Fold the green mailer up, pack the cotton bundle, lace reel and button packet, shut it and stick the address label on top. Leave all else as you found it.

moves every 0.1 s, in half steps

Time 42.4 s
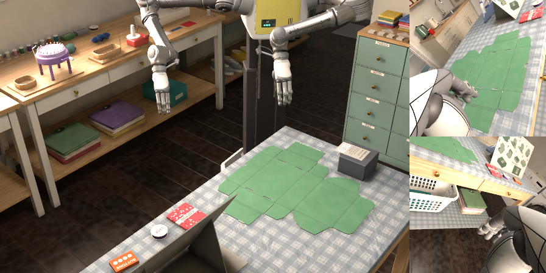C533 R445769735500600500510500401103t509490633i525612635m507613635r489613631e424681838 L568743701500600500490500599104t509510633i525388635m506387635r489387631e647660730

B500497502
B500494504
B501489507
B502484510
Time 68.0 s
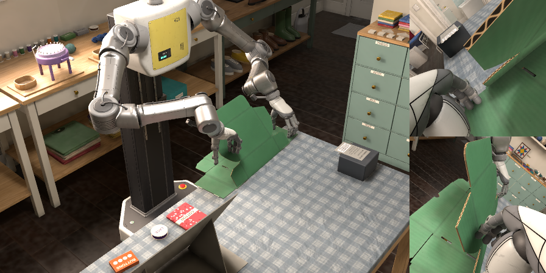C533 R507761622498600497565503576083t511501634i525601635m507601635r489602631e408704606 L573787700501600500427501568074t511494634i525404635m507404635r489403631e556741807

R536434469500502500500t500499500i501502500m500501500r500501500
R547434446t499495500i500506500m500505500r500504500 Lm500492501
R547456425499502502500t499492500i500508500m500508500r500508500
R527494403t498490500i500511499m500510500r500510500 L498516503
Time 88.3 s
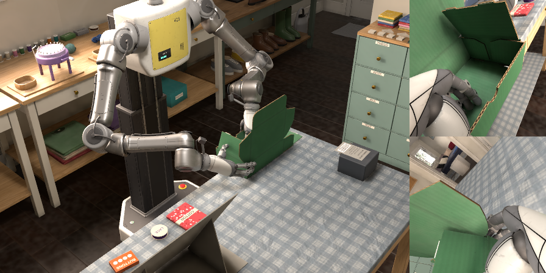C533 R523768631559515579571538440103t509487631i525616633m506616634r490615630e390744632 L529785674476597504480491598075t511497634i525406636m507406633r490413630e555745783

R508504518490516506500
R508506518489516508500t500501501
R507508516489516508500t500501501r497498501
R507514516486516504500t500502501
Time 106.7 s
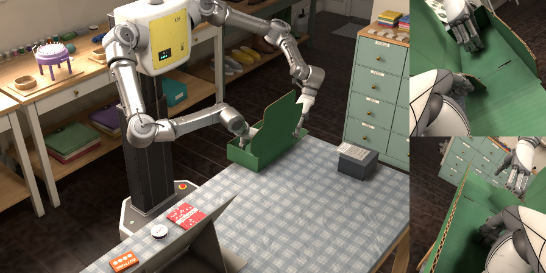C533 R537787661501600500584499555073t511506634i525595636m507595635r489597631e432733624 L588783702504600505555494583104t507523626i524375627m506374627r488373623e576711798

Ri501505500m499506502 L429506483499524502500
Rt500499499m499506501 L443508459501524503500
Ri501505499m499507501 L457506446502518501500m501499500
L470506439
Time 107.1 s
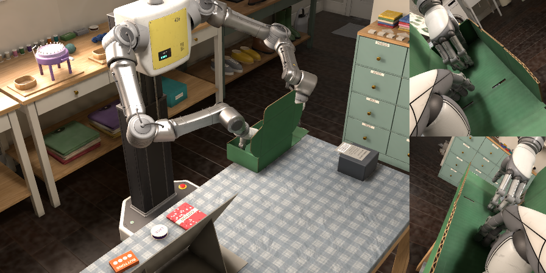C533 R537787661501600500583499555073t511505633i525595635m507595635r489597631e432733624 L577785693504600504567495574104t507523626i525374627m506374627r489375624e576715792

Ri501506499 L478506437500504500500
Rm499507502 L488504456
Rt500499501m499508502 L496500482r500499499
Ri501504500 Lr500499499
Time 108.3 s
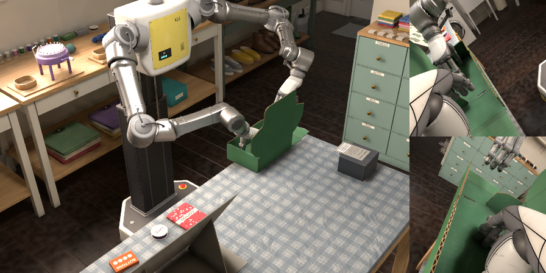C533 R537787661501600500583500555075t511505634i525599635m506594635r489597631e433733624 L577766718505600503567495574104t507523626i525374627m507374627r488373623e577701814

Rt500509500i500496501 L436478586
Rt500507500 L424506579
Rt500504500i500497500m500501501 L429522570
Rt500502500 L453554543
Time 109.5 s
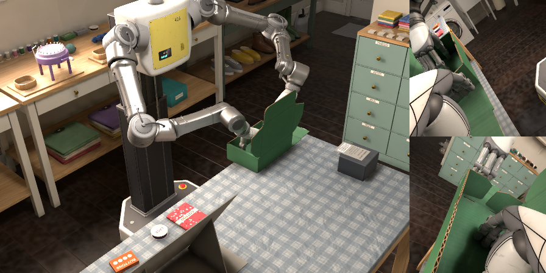C533 R537787661500600500583500555073t511507634i525598635m506593634r489597631e433733624 L572783713503600504568495573104t507523626i525374627m507375628r489374624e574710811

L468498427
Ri500499500 L445498446
L432498466
L448498482
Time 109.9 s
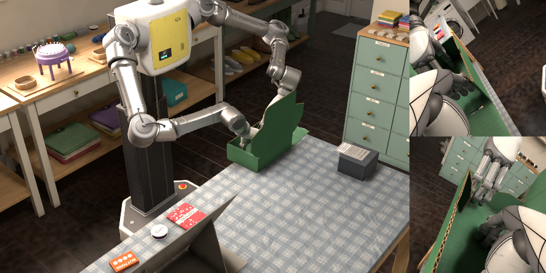C533 R537787661500600499584501555073t511507634i525598635m506593634r489597631e433733624 L563783703504600504567494574104t507523626i524376627m507374627r489374624e575714802

Rt500499499 L478500494
L496500500
L502500501i501498499
L538500519
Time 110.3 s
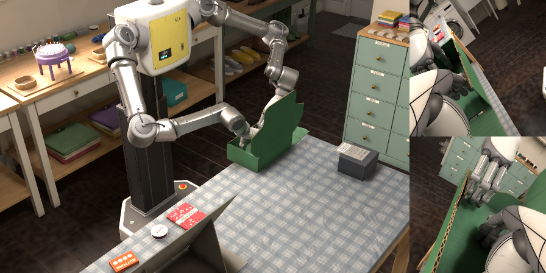C533 R537787661500600500583500555073t511507633i525598635m507594634r489597631e433733624 L561783702503600504567495574104t507523626i524374626m507374627r489374624e574715802

L585500545499500502500i502498500
L610502566494500506500
L608506577487500511500i500501501
L601512582481500517500
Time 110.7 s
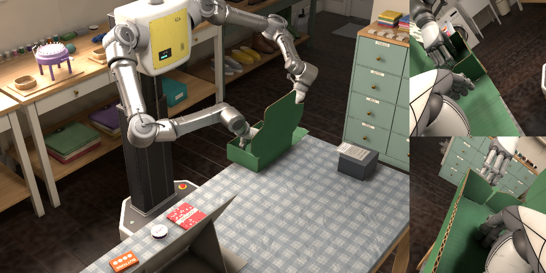C533 R537787661500600500583500555073t511506633i525598635m506594634r489597631e433733624 L583784717497600497567504574104t507523626i525373627m507374627r489374624e574710811

L592516581479500520500
L585522582477500521500
L577528580477500521500
L559540563480500519500
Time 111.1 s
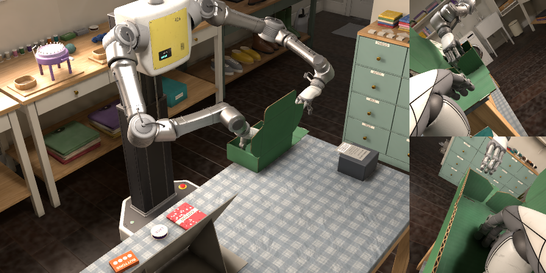C533 R537787661500600500583500555073t511506633i525598635m506593634r489597631e433733624 L600788733481596479565528571104t507523626i525374627m507374627r489374624e571714816

L537552539486500513500
L514568517494500506500
L498578499e495536444
L492558493503502499500e497524457
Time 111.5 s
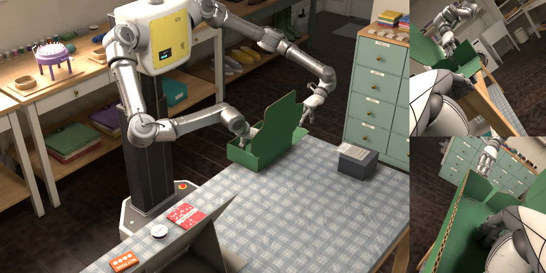C533 R537787661500600500583500555073t511506633i525598635m506593634r489597631e433733624 L602803737476594474563535569104t507523626i525374627m507374627r489374624e569723806

Le500508479
L497502498
hold
hold
hold
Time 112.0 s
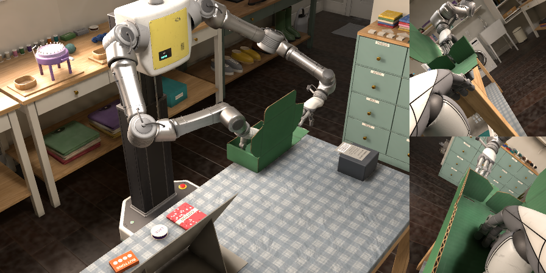C533 R537787661500600500583500555073t511506633i525598635m506593634r489597631e433733624 L602804737477594475563534569104t507523626i525374627m507374627r489374624e569724804

L499498497
L498498495
hold
hold
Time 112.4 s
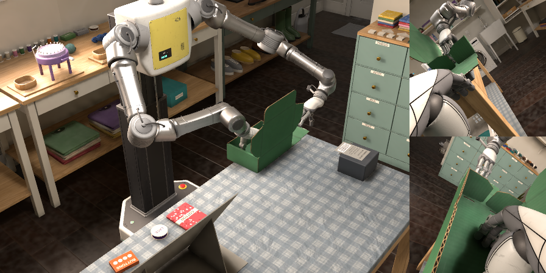C533 R537787661500600500583500555073t511506633i525598635m506593634r489597631e433733624 L602804736477594475563534569104t507523626i525374627m507374627r489374624e569724804

hold
L484502484
L471502470t500498500i500504502m500502501r500502501
L471482470t501495502i500508505m500505504r500505504
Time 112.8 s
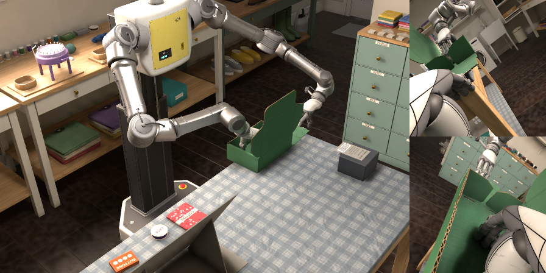C533 R537787661500600500583500555073t511506633i525598635m506593634r489597631e433733624 L599804733477594475563534569104t507523626i525375627m507375628r489374624e568725805

L479454477t501492504i500511506m500508505r500509506
L481440480t501490506i500511506m500510506r500510506
L480438479501500498500i500511504m500510504r500511504e509468528
L474438472505500496500t500498501i500511502m500510502r500511502e511464525
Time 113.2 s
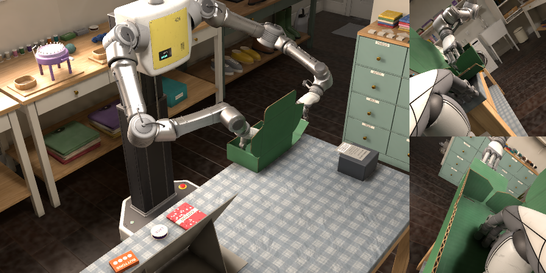C533 R537787661500600500583500555073t511506633i525598635m506593634r489597631e433733624 L595792728478594476564533570104t508512632i525390635m507389635r489388631e569720812

L467438465508500493500t500499500i500510501m500510501r500511501e514462519
L463436461512500491500t500497501i500509500m499510500r500510500e514458515
L460434457514500487500t501493502i500509500m500510500r500510500e517456507
L461434455515500486500t501491502i500510500m500510500r500510500e519454499
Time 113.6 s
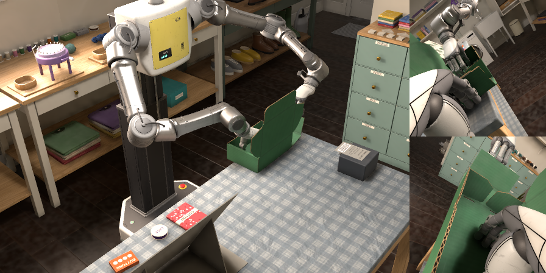C533 R537787661500600500583500555073t511506633i525598635m506593634r489597631e433733624 L588778720485598484566522572089t509508634i525403636m506403635r489401631e572711816

L462440458511500488500t502490501i500511500m500510500r500511500e518460492
L460448457500500500500t502490500i500511500m500510500r500511500
L459460454489500512500t502490500i500511500m500510500r500511500
L457470450484502516500t502491500i500506500m500505500r500511500
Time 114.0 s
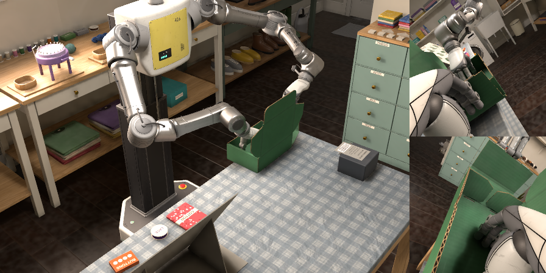C533 R537787661500600500583500555073t511506633i525598635m506593634r489597631e433733624 L579768711484597482565524572062t511495634i525417636m507417636r489415631e575706814

L455476449481502517500t502490500i500505500m500505500r500505500
L452482447481500517500t502490500i500504500m500504500r500504500
L454488451482498515500t502489500
L469494469490500510500t501494500i500501500
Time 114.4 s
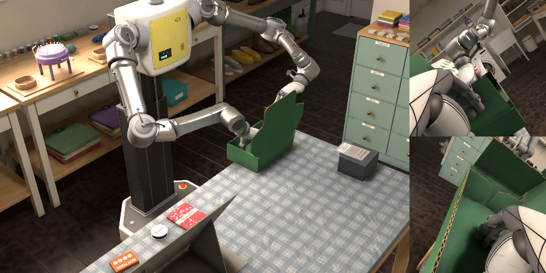C533 R537787661500600500583500555073t511506633i525598635m506593634r489597631e433733624 L570765701474592472562539568046t513484634i525421636m506422635r489420631e573713811

L489496487t500492499i500505499m500501499
Lt501482497i499511498m500504499
Lt502475494i499515496m500506498
Lt500502501i500495501m500497501
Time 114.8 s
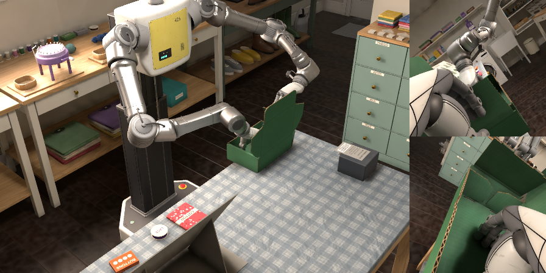C533 R537787661500600500583500555073t511506633i525598635m506593634r489597631e433733624 L569764700472591470561541567016t517463631i524433633m506428633r489421631e573714810

Lm500493502
L500502500m500492502
Lm500494501
L498502499
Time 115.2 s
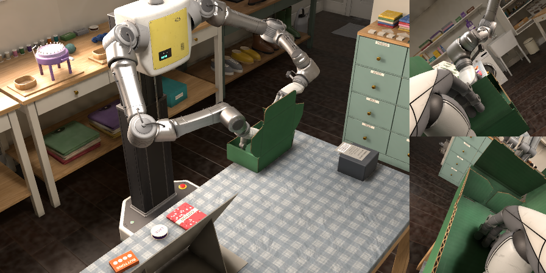C533 R537787661500600500583500555073t511506633i525598635m506593634r489597631e433733624 L569764700472591470561541567040t514477634i525421636m506420635r489421631e573714810

hold
hold
hold
L486492481497500501500t500499500i500501500m500501500e505498487
L472488464m500502500
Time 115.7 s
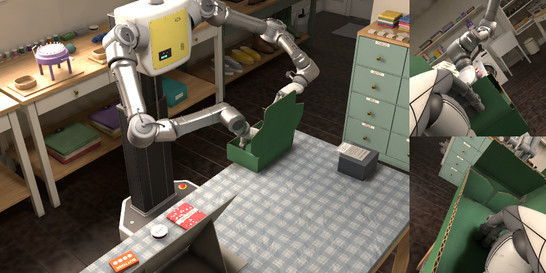C533 R537787661500600500583500555073t511506633i525598635m506593634r489597631e433733624 L569765699472591470561541567041t514477634i525421636m506419636r489421631e573714809

L464496457m500502500
L467512461m500501500
L476526468501500498500m500501500
L487536474505500496500
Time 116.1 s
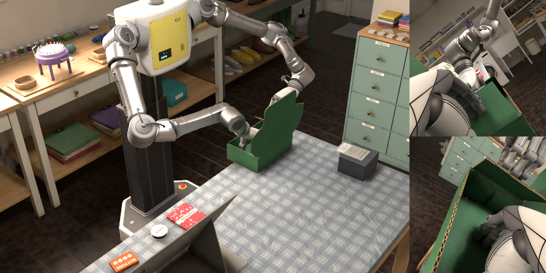C533 R537787661500600500583500555073t511506633i525598635m506593634r489597631e433733624 L562766691472591469562542567037t514476634i525424635m506422635r489421631e573717804

L495542481514500487500i500497500
L498546483523500479500
L494548485530500471500i500499500
L491548488535500467500
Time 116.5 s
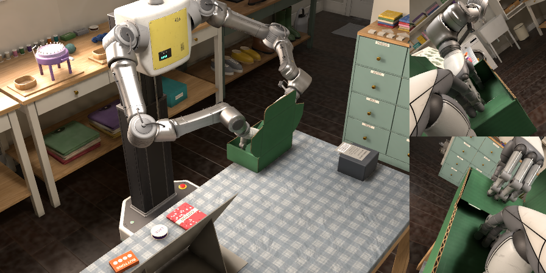C533 R537787661500600500583500555073t511506633i525598635m506593634r489597631e433733624 L561776688484597484566522572039t514476634i525421635m507421635r489421631e575715796

L490546490537498466500i500501500e514476439
L491544491534498469500t500498500i500501500r500502500e508484440
L500528496519500479500t501495500i500501500m500501500r500505500
L503510502t501495500m500499500
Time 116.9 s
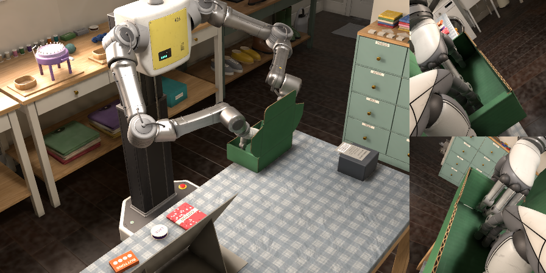C533 R537787661500600500583500555073t511507633i525599635m507594634r489597631e433733624 L561784687504600505567494574038t514476634i525421635m506421635r489422631e577712785

L509500505501500498500t500494499i500504500m500502500r500504500
L509500505t501483495i499511497m500506498
L510500503t501481494i499513497m500507498r500504499
L508500502t501485495r500504499
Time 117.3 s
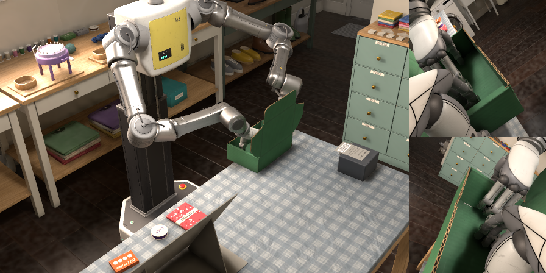C533 R537787661500600500583500555073t511507633i525599635m506594634r489597631e433733624 L562785688506600506567491573025t516466633i525425635m507425634r489426631e577712785

L508500502t500485496i499511498m500506499
L510500503t500485495i499513497r500504499
Lt500484495i499514497m500508499
Lt500483494i498516496m499509498
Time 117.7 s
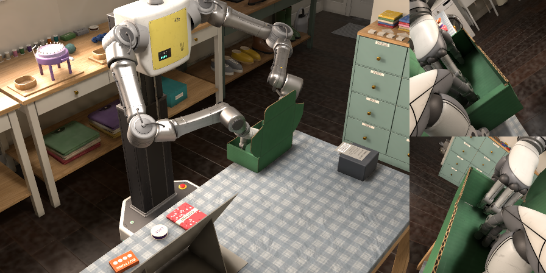C533 R537787661500600500583500555073t512507633i525599635m506594634r489597631e433733624 L563785688505600506568492573022t516464632i525425635m507425635r489426631e577711786

Lt500483494i498516496r499505499
Lt500481493i498516495m499509497
Lt500481493i498515496r500504499
L503500499501500498500t500480493i498515496m500508498r500504499
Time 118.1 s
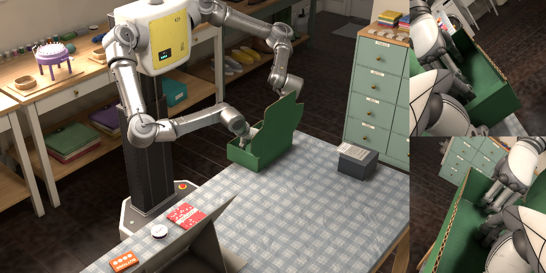C533 R537787661500600500583500555073t511507633i525599635m506594634r489597631e433733624 L564785689505600506567492573014t517460632i525430634m506429634r489430631e577711786

L502502497502500497500t500480492i499515496
L500506496505500496500t500479491i499515495m500507498r500503500
Lt500479491i498514495m500507498
L498504495501500498500t499478491i498513496
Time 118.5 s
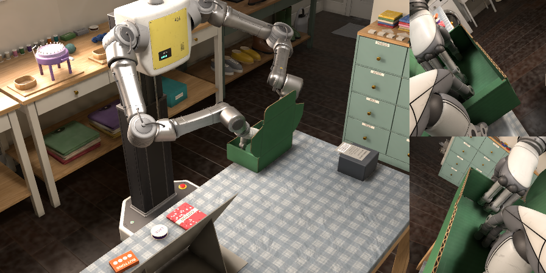C533 R537787661500600500583500555073t511506633i525598635m506593634r489597631e433733624 L564785689508599509567488573005t518456631i525436634m506435633r489434630e577711785

Lt499478490i498513495m500505498r500502500
Lt499477490i499514495m500506498
R492522498 Lt499477490r500502500
R492510498 Lt499477490m499507498r500502500
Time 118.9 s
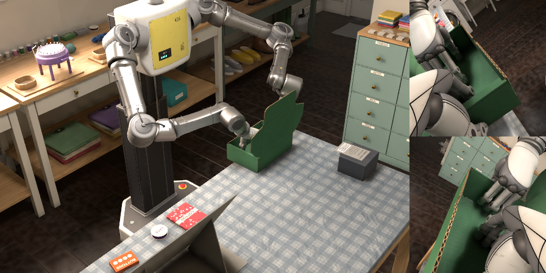C533 R537787661500600500583500555073t511507633i525599635m506594634r489597631e433733624 L564785689508599509567488573004t518456631i525436634m507436633r489435630e577711785

R493498496 L497502494t499477490r500503499
R493492487 L494502485t498477490
R493488475 L492502473t498477490
R491488463i500499500 L489502459t498477489m500507497
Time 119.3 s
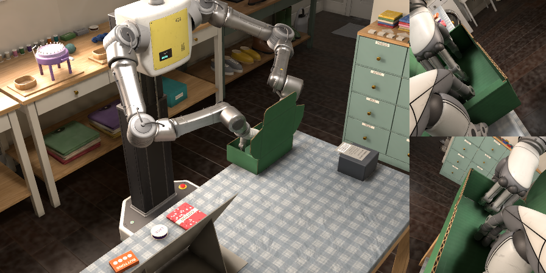C533 R536785657498600499584502555074t511506633i525597635m506596635r489597631e432731623 L564785685508599509567488573004t518457632i525437634m506436634r489436630e577711783

R489492450 L487502449t498475489i497514495m500508497
R490496444 L486502444t498475489
R490498444 L487502442t498476489
R490500444 L487502445t497476489i498516494m500509496
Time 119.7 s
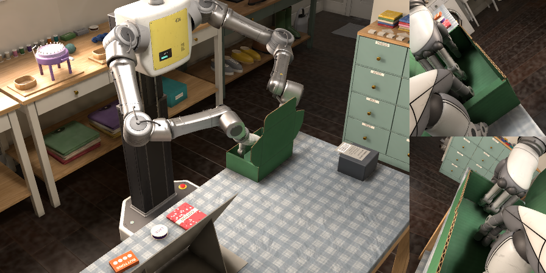C533 R534785645498600499583503555074t511506633i525596635m506596635r489597631e430727619 L562785673508599509567488573004t518456632i524436634m506436634r489436630e576713772

R489500446 L487502445t497476489
R491498447 L487502445t497476489
R492500449 L489502446t497476489i498515494
R494508462 L492504461t496476489
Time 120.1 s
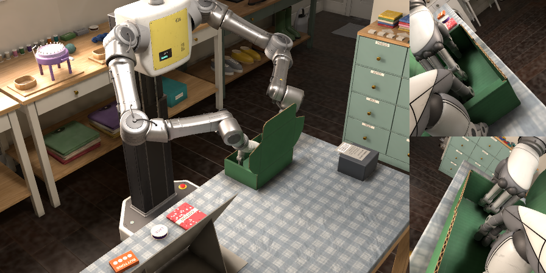C533 R533785634498600499584503555074t511506633i525596635m506596635r489597631e428724616 L561785662508599509567488573004t518457632i524436635m507436634r489436630e573714760

R494516478 L494504478t496476489
R497520494 L497506494t496476489
R498524499 Lt496476489
R497526501 Lt495476489
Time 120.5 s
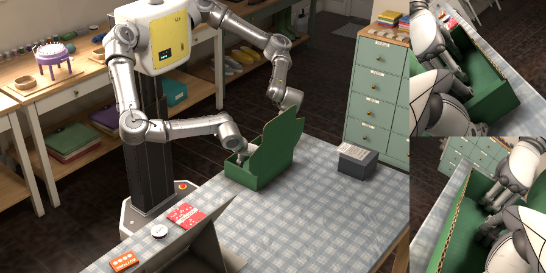C533 R533787633500600499583500555073t511506633i525595635m507595634r489597631e427724617 L560785660508599509567488573004t518457632i524437634m507436634r489436630e572714757

L497508498t495476489
Rm499502502 Lt495476489m499509495
Ri499502501 Lt495476489
Rm499503502 L501500498t494476490i499514495
Rt500500501 Lt494476490m500509496
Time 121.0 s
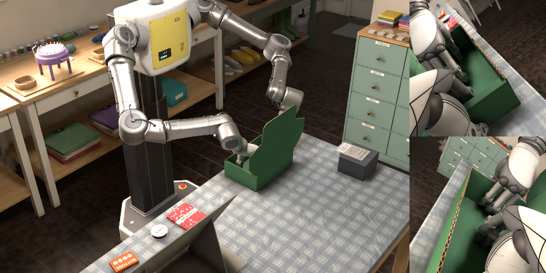C533 R533787633501600500583499555073t511506633i525595635m507595635r489597631e427724617 L560785660508599509567488573004t518457632i525437634m506437633r489436630e571714757

Rm499504502 Lt494476489
R496524500496502507500t500499501 L500502500t494475489
Ri499503500 L500500500t494475489m500510495
Rm499505502 Lt493476489
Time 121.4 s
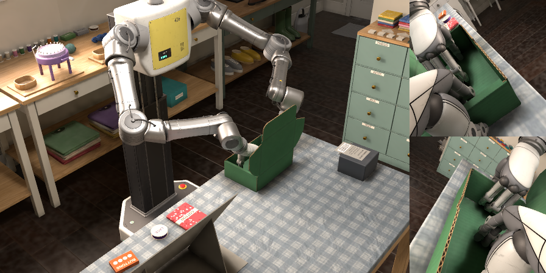C533 R533787633500600500583500555072t511506634i525595636m507595635r489597631e427724617 L561785660508599509567488573004t518457632i526437635m506436634r489436630e572714757

Ri499504500 Lt493476489r500503499
Rm499506502 Lt493476489
Lt496477490
Rt500497499i499504500 Lt496489496i499507498m500505498r500501500
Ri499504500 Lt500501500i500499500m500500501r500499500
Rm499507502 Lm500499500
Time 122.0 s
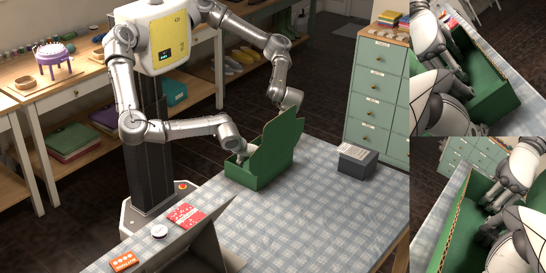C533 R533787633501600500583499555075t511504634i525596636m507596635r489597631e427724617 L560785660508599509567488573007t517459633i526436635m507436635r489436630e572714757

Rt500500499 Li500499500r500499500
Rt500501500i499504499 Lt500500499i500499500m500499499r500498500
Li500499500m500498500r500498500
Rt500501501 Lt499505500i500495500m500494500r500494500
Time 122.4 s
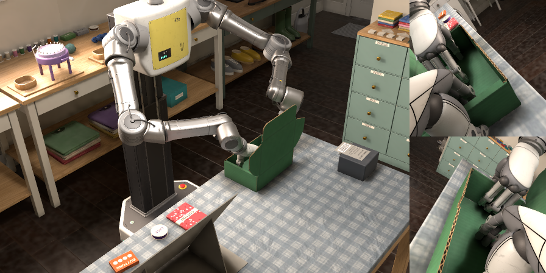C533 R533787633501600500583499555077t511504633i524600635m507596635r489597631e426725617 L560785660508599509567488573010t517460632i526434635m507434634r489434630e572714757

Rt500502501i500498500m498507502 Lt498511501i500491500m500492501r500493501
Ri501497500 Lt498511502i499493500
Li499497500m500498501
Ri501498500
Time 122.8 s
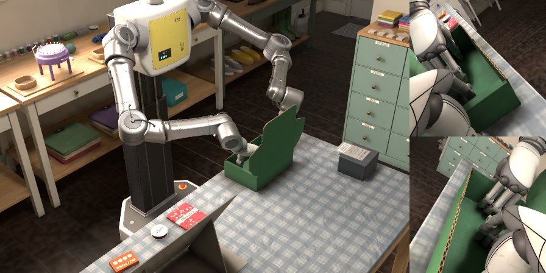C533 R533787633501600499584500555076t511504634i525598635m507596635r489597631e427724617 L560785660508599509567488573028t515471634i525427635m507427635r489427631e572714757

Rt500503500i500498501 Lr500499500
Rm498508503 L502482501499500502500
Ri500498501 L501454503498500503500
Ri500497500 L501434503495500504500
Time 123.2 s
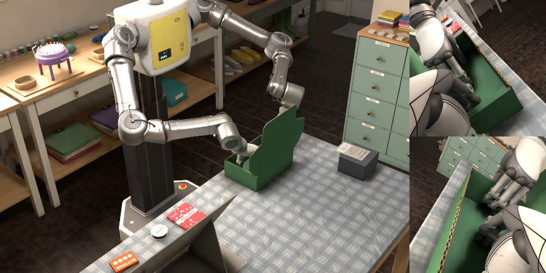C533 R533787633501600500583499555076t511505634i525598636m507596635r489597631e427724617 L560779660507599508567490573028t515472634i525427635m507427635r489427631e573712758

Rm497509502 L503426504495500504500
Rt501503500 L509438509
L518460517498500503500
Rt501504500 L518492517
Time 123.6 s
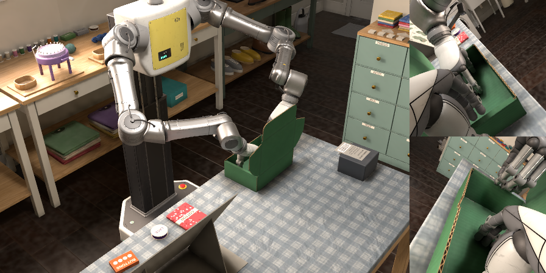C533 R533787633501600500583499555075t511505634i525597635m507596635r489597631e427724617 L563767663505600505568493573028t515472634i525427635m507427635r489427631e576707763

L511518509
L503532502
L502542501m500498501
Rm498509502 L503544502m500496502
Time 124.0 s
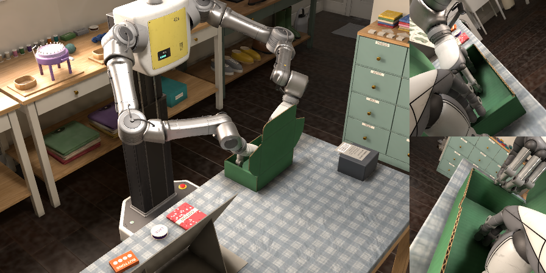C533 R532787633501600499583500555073t511507634i525597635m506597635r489597631e427724617 L562769662504600503568495573024t515472634i525431633m506432632r489426631e576708763

Rt500501500 Li500496502m500494504
L508540507i500494503m500491505
Ri501497500 Li500493504m500490506
Rt500500501m498508502 Li500492504m500488506
R502500501t500500501m499508503 L509516509i500491504m500487506
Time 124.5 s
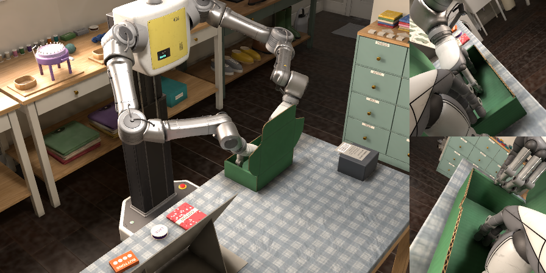C533 R532787633501600499584500555073t511507634i525596635m506597635r489597631e427725617 L562769662503600503568496573024t515472634i525430635m506433632r489427631e575709763

R501464503t500499500 L507478513i500492502m500486507e511476509
R501426503i499501501 L518438529t499503500i500497499m500482507r500497500
R496400507t499495499i499506500m501499498r500504500 L531408547t499507500i500497498m500485502r500493500
R482404504t499492500i499509500m501500498r500508500 L542396565t498510500i500494499m500495498r500490500
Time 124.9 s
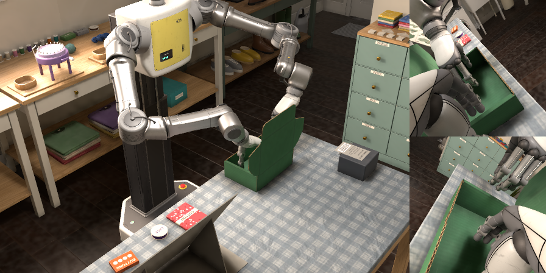C533 R533777632498600499584502555077t511506634i525595636m505605638r489597631e426718613 L566762666504600505568494573037t515473634i525422636m506417639r489425631e580701769

R468420491t498489500i500511500m501503498r500510500 L549398569t498511500i500492500m500498497r500489500
R445448462t498489500i500509500m501507499r500510500 L549410548496506500500t498510500i500491500m500498498r500491500
R420476434t498490498i500510498m501510498r500510499 L543426517489514499500t499506500r500494500
R405494417502498501500t499490496i500510496m500511497r500511497 L532442484480526498500
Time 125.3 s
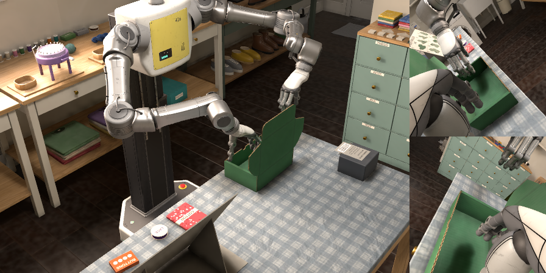C533 R522762625498600498584503555102t509492633i525609635m507610635r489611631e415711608 L577740677505600500571496570059t512486634i525412636m506411636r489412631e583692779

R400498412501496498500t499489495i500511495m500510496r500511495 L523454455471536498500
R402504408499492497500 L521464443465542497500
R408510407496490495500t500496498 L521468443463542497500
R414514404497488494500t500500499r500501500 L516478459471532498500
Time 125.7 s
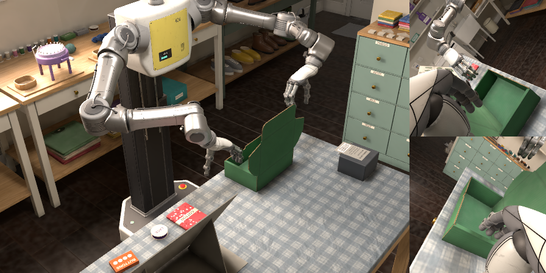C533 R502763605501600497581501559103t508481629i525620630m506620631r489621626e397705607 L582731665503597474588509546060t512487634i525411636m506411636r489411631e582693770

R415516402497484494500 L507490483
R415518402495484493500 Le500494488
R417518403493484492500
R419520407495484493500e492498502 L500498504
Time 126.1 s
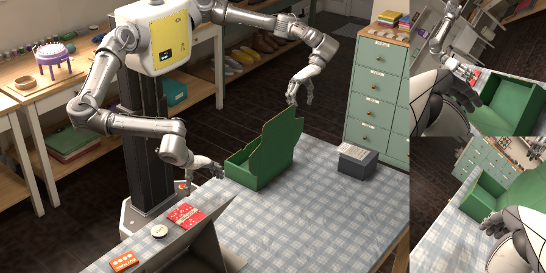C533 R484767584508600495573497568103t508482628i525620630m506620631r489622627e388703608 L583730662502595469591511540060t512487634i525411636m506411636r489411631e581692768

R427526413494486494500e507502499
R447544438496490495500
R474566469498494499500
R491560492
